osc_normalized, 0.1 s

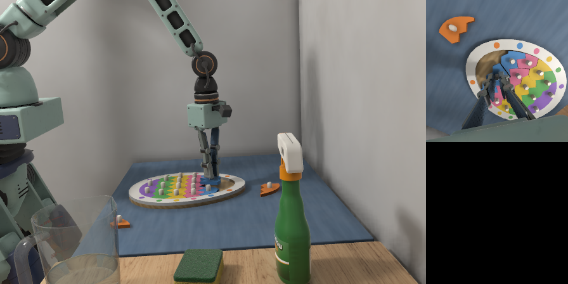R 526 19 57, 0 0 -100, -64 -77 0, 12. Base. Camera 542 -1088 373, -1 98 -21, 100 -1 -6

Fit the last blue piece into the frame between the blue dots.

[-0.003, 0.002, -0.025, 0.000, 0.000, 0.000, 1.00, 0.000, 0.000, 0.000]
